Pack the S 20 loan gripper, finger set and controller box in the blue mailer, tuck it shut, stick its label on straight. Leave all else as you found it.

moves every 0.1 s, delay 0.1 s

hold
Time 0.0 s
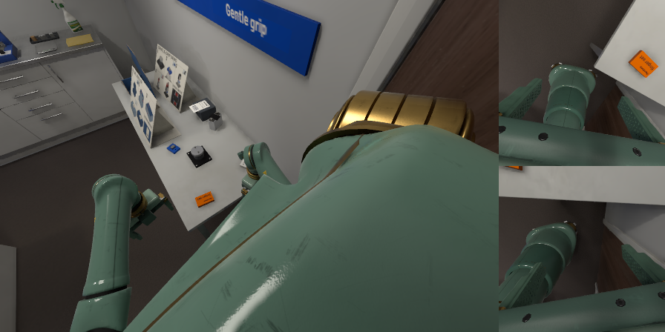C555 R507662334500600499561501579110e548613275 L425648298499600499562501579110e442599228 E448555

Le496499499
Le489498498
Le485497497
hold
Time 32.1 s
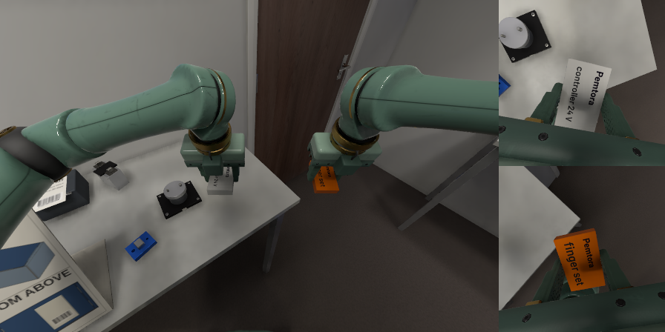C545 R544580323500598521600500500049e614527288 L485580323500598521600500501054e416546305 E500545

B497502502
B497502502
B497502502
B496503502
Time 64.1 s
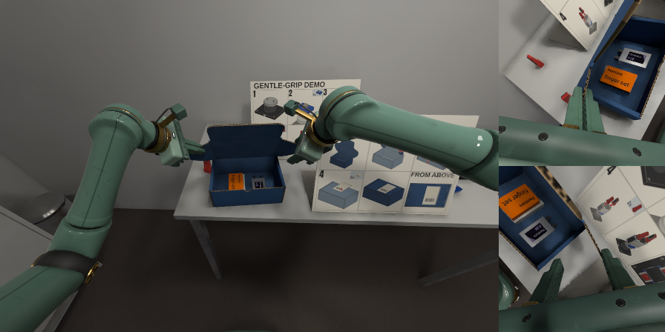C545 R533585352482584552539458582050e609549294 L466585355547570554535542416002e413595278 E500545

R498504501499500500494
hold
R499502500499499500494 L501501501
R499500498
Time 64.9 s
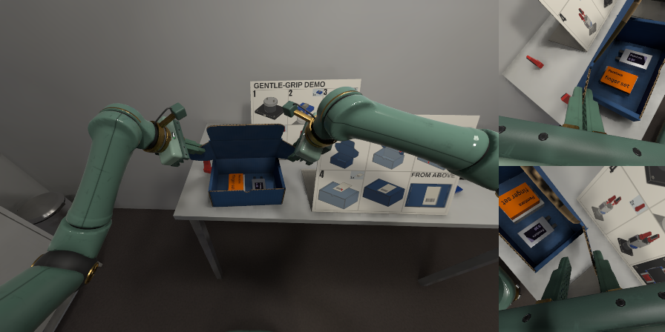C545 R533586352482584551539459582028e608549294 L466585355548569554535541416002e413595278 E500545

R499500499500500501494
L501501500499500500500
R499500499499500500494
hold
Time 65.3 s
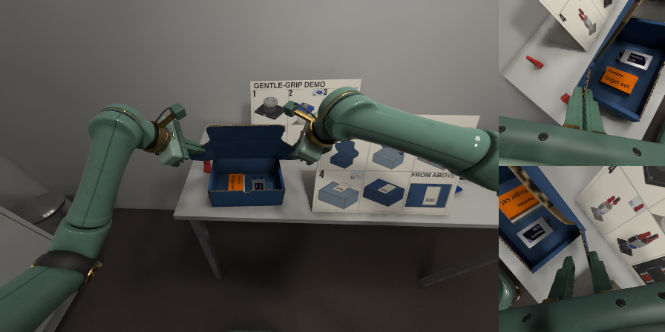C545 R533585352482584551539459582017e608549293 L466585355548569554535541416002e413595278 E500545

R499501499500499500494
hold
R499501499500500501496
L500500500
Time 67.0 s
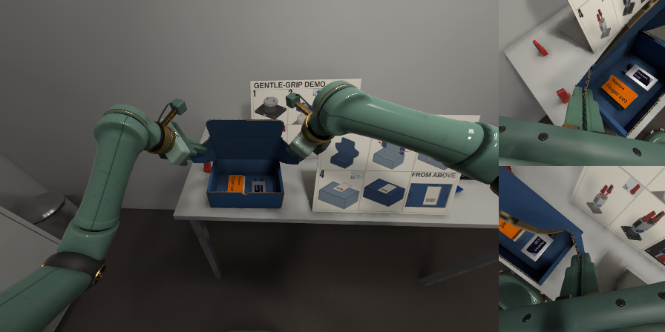C545 R532585352485587547564472571002e605547296 L467584355541570559561528426002e417596278 E500545

R495500500494513505500 L505499501494486495500e513499506
R496500500494513505500 L505499502494486496500e514499507
R496500501495514505500 L505499502494487496500e513497508
R495500501495514504500 L505499502494487496500
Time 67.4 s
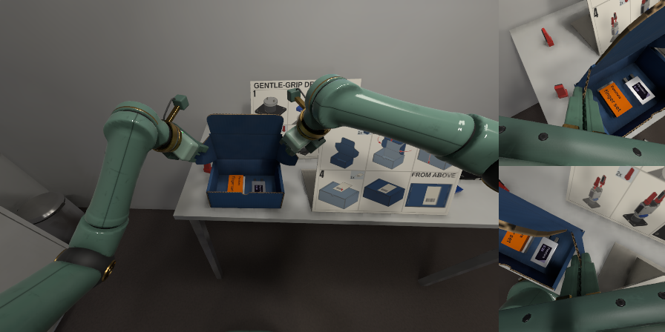C545 R530584352488589543579482559002e602545298 L468584356533572561576518438002e421596281 E500545

R495499502495514504500 L505499502493487496500
R495500502495514504500 L505499502494486496500
R495500501496513504500 L506499501495486497500
R495501500498514503500 L506500500497487497500
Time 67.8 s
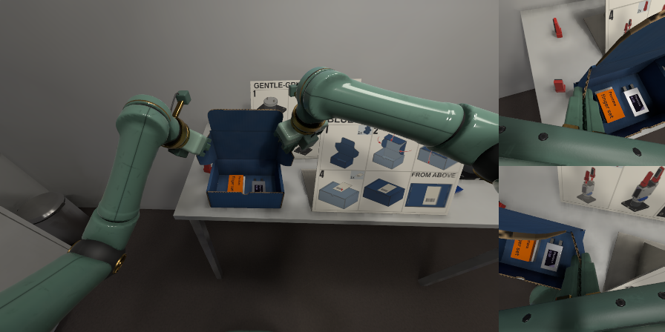C545 R528583352492592539590490542002e598542301 L470583356524575561588509454002e426595284 E500545

R495501500499514503500 L506500500498488497500
R495501500499513503500 L506500500498488497500
R495501500499513503500 L506500500498487497512
R495501500499513503500 L506500500498487497500
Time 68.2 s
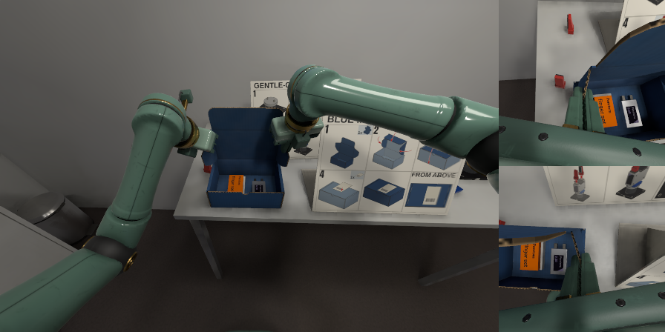C545 R526583352496593538597495523002e595539302 L471583357514576563596505473002e432595285 E500545

R496501500499513503500 L505500500498488497500
R496501501499512503500 L504500500499488497500
R496501501499512502500 L504500500500488498500
R496501501499512502500 L505501500502487498500
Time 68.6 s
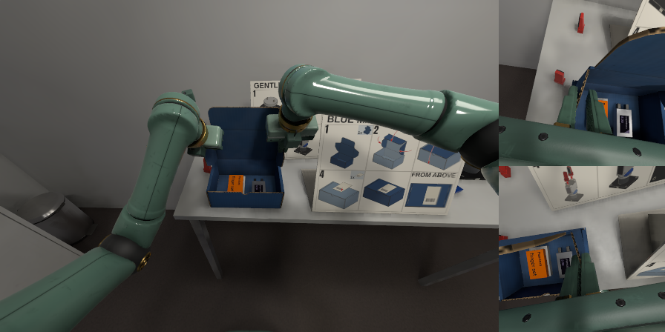C545 R524583352499593537600499504002e592537304 L473583357505577564600501492014e439595286 E500545

R496501501499511502500 L504502499506487498500
R498502499502507502500 L504504497510489498500
R499503496504504501500 L502506495514492499500
R499503494505502501500 L502505494515495500500
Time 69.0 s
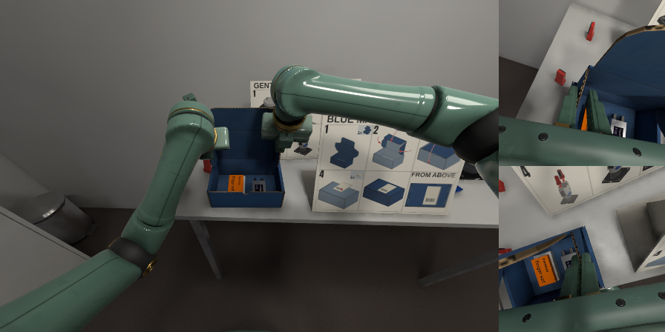C545 R523583352503592538599502490002e589535304 L474583356495571570600498510014e441597284 E500545

R499503494505502501500 L501505493515497500500
R499503495506501500500 L501505494516498501500
R500504495506500499500 L500505494516500501500e469501491
R500504495506499499500 L500505494515501501500e469499492
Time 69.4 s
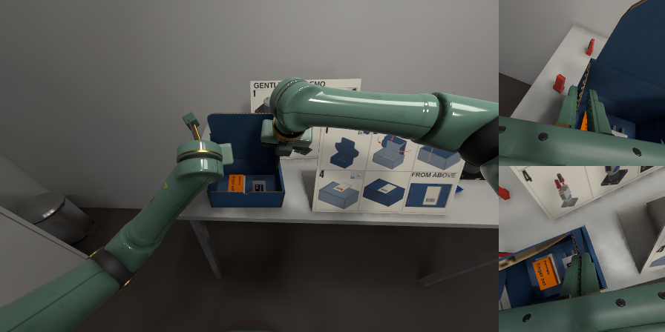C545 R523585350503589546599503487002e591536304 L475586353490554584599496515014e430600279 E500545

R500503495506498499500 L500506494515502501500e472498491
R501503495505498499500 L500506494515502502500e475498491
R501504495506498499500 L499506494515502502500e477498492
R500504495507498499500 L499506495515502502500e478497492
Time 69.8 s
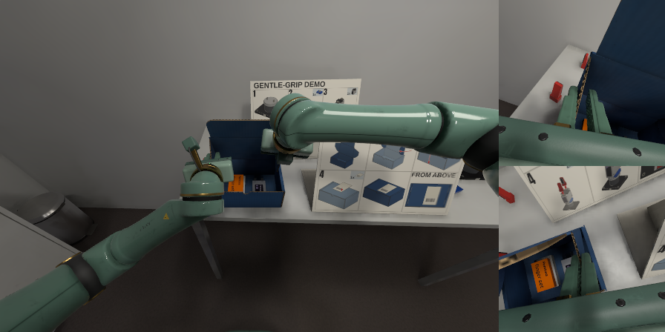C545 R523586348503584554599503489002e592538303 L475588351491533594599495512014e419599275 E500545

R500504495506498499500 L499506495516503502500e479495492
R500504496505498499500 L498506495516504502500e480495493
R500504495506498499500 L498507495515504502500
R500505495506498499500 L498507496515504502500
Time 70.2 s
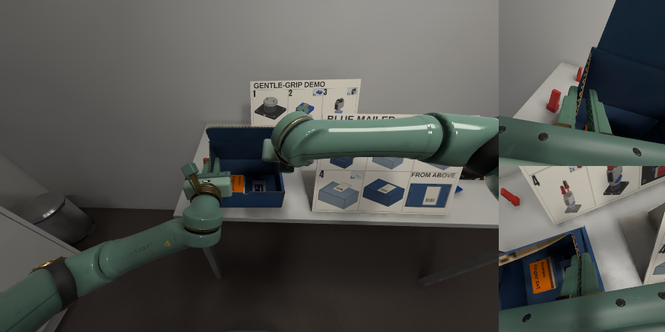C545 R523588346502578562600503493002e594540303 L474591349494510599600496506014e410598272 E500545

R500504496506498499500 L498506496514504503500
R500502497503499499500 L499504497509503502500
hold
hold
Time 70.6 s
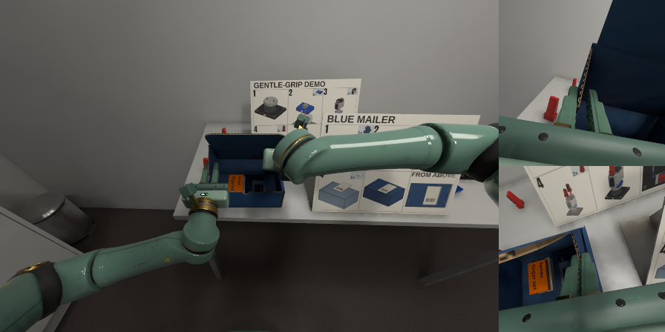C545 R523590345502573568600502495002e594542302 L473593347500492600600498500014e405597270 E500545

L500500500500500500495
hold
hold
hold
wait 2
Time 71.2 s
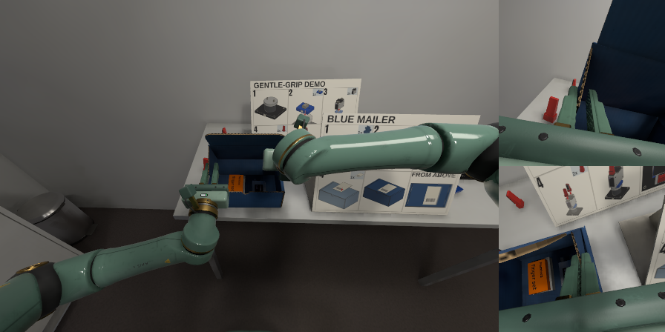C545 R523590345502573568600502495002e594542302 L473593348500491600600498500014e405597270 E500545

hold
L500499499500500500497
hold
L501499499500500500497
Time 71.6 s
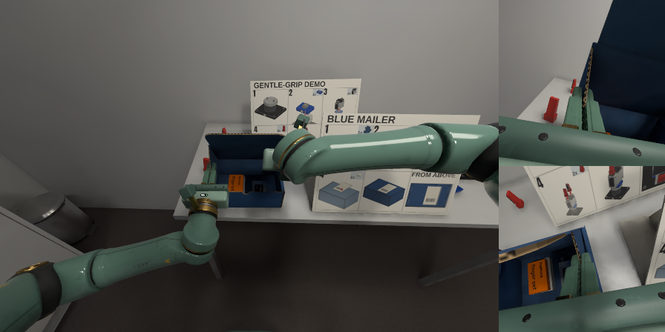C545 R523590345502573568600502495002e594542302 L473593348500491600600498500003e405597270 E500545

hold
hold
L501499499500501500504
hold
hold
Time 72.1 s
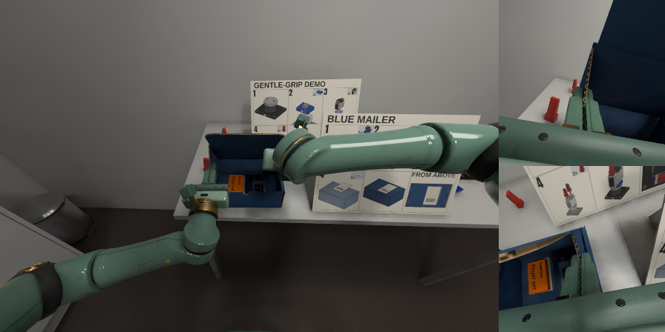C545 R523590345502573568600502495002e594542302 L473593348499491600600499501002e405597269 E500545

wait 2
R500500499501500500516
hold
R500500500
hold
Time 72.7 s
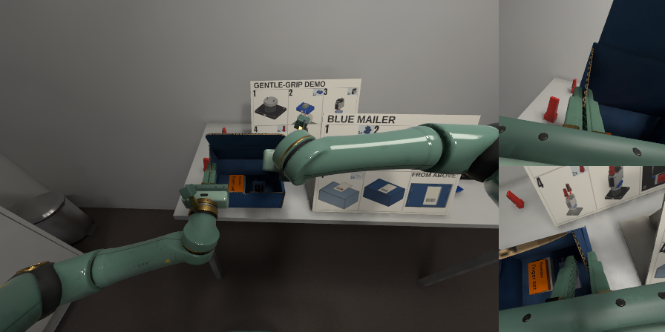C545 R523590345502573568600502495018e594542302 L473593348500492600600499500002e405597270 E500545

R500496496
R500489490
R501481484499498500500
R503475479497494499503
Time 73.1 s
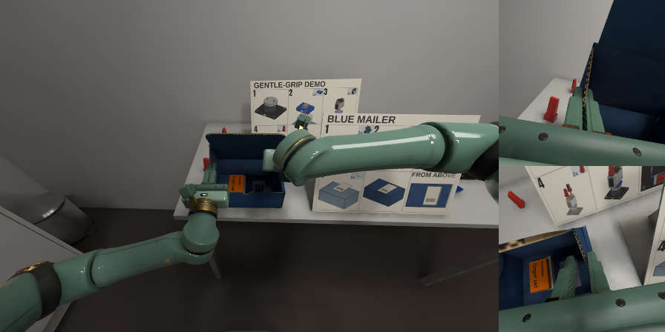C545 R523588343502573568600502495018e595541302 L473593347500492600600499500002e405597270 E500545

R507473478496489499506
R510474481494485498500
R510477486493483498511
R507479491493482497500
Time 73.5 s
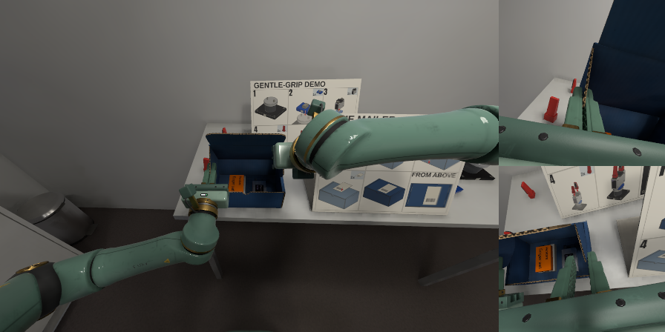C545 R526577334493577564600500510018e602534298 L473593348500492600600499500002e405597270 E500545

R504481495492482496516
R500483499492483496500
R496484503492484495506
R495485506492484494500
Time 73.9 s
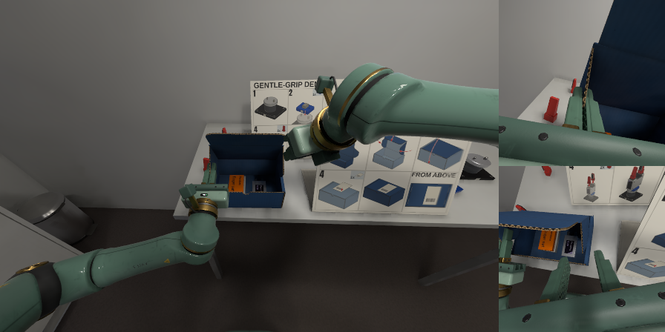C545 R528569332482584551594498535036e609531293 L473593348500492600600499500002e405597270 E500545

R494485507492483494507
R494485507492483495500
R494485506492484495506
R494486506493484494500
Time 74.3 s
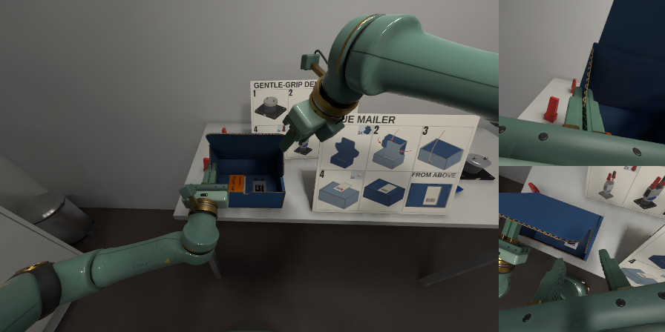C545 R525563335479591536582496558049e605528295 L473593347500492600600499500002e405597270 E500545

R494486507493484494507
R494486507492484494500
R492488508493483494505
R489491510494483494500
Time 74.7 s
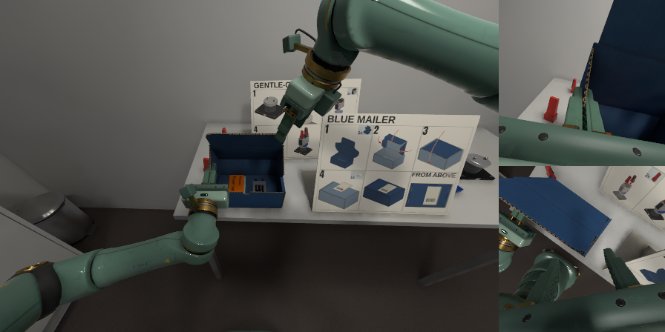C545 R523557338480596519565498576062e598524299 L473593347500492600600499500002e405597270 E500545

R484495513495483494504
R480499516496483494500
R477502518496483494503
R475504519497483494500
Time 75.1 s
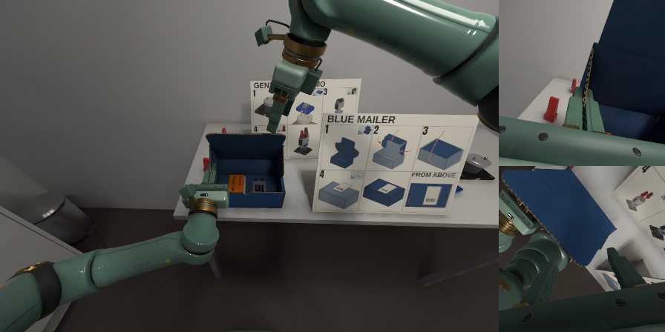C545 R516555344485599507543500590071e584521304 L473593347500492600600499500002e405597270 E500545

R474505519498483494503
R474505520498483494500
R475507518498483494503
R478510514498485494500
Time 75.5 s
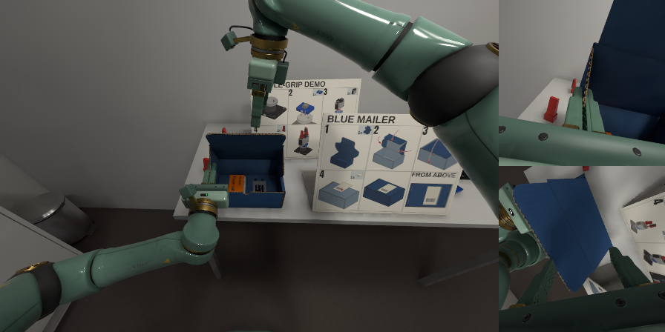C545 R505556352493600498518503598077e562521307 L473593347500492600600499500002e405597270 E500545

R484516505499489496500
R492521494500495498500
R499523486
R501523482
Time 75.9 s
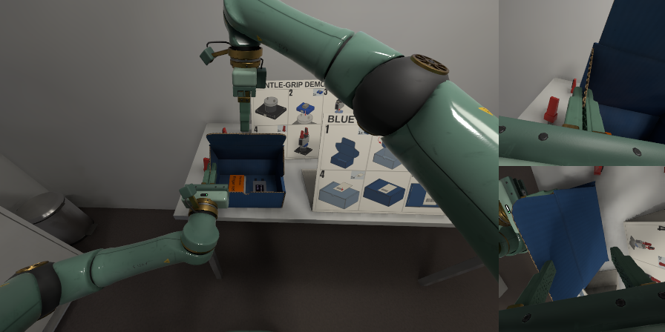C545 R498563354500600494502506600080e548525307 L474593347500492600600499500002e405597270 E500545

R500524483
R500528486
R500530493
R500530500
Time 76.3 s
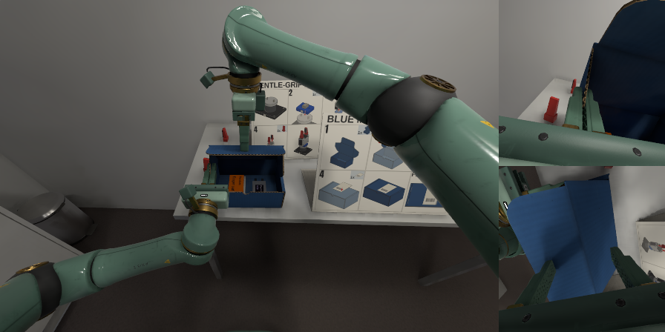C545 R498573347500600494502506600080e556531309 L473593347500491600600499500002e405597270 E500545

R500528505
R500524508 L501499500500500499500
R500516507
R500508503 L500499500
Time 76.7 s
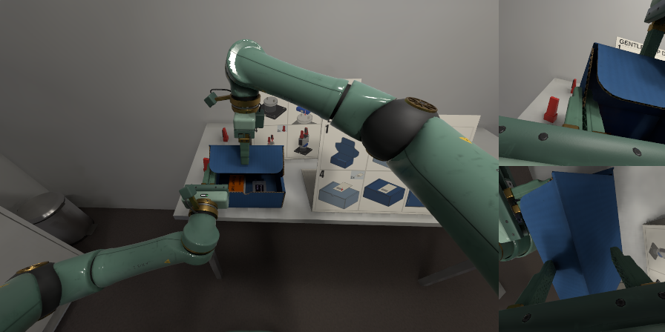C545 R498584349500600494502506600080e557538309 L474593347500491600600499500002e405597269 E500545

hold
R501501501
hold
R501498498501500500497
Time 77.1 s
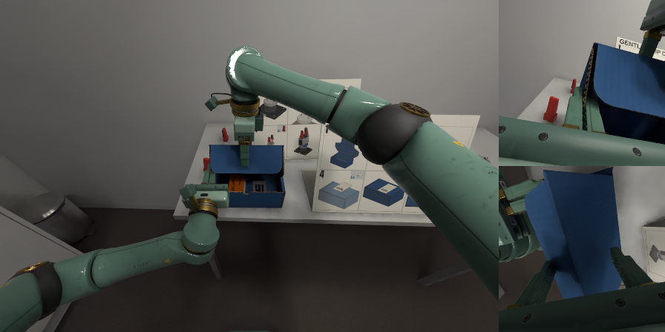C545 R498586349500600494502506600080e556539309 L473593348500491600600498500002e405597270 E500545

R502494492
R503490489501500499497
R503488489
R502490493500500500500 L500500499500500500514
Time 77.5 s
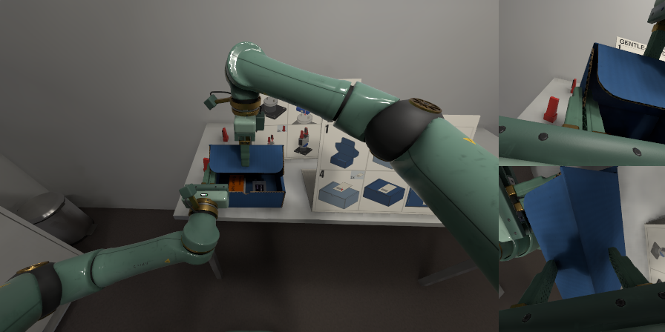C545 R499583346500600495501505600074e559538309 L473593348500492600600498500002e405597270 E500545

R501495497
hold
R500500499
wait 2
L500500495
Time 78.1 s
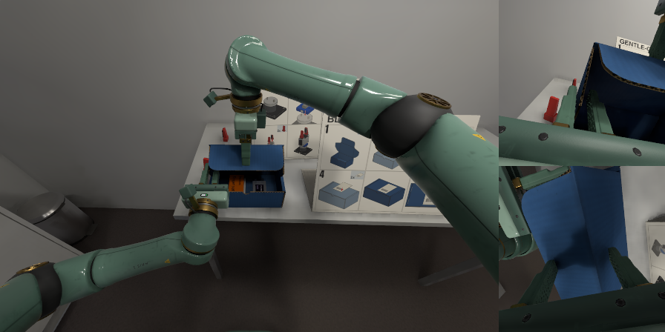C545 R499581345500600495501505600074e560536309 L473593347500492600600499500016e405597270 E500545

L500500486
L499501477499500500500e495503490
L496502470497500500500e491502486
L491502475492500500503
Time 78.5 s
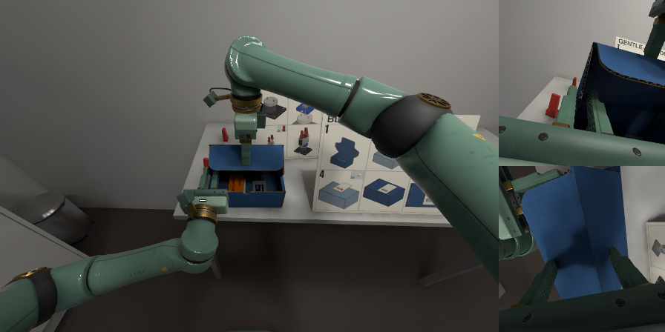C545 R499581345500600495501505600074e560536309 L473594342500492600600498500016e404598267 E500545

L484500487486501500500
R500500500 L480499497483501501500
L479499499482501501500
L480499499482501501503
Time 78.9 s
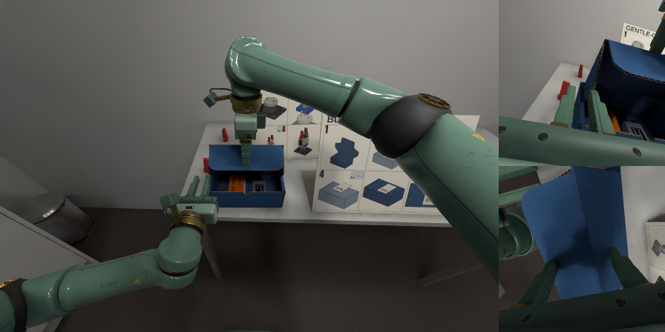C545 R499581345500600495501505600074e560536309 L467594336501510599600499499019e397596262 E500545

L482499500482502502500e483483504
L487500502482504502504e485481509
L492501505482506503500e489481512
L495501506483506503503e492482513
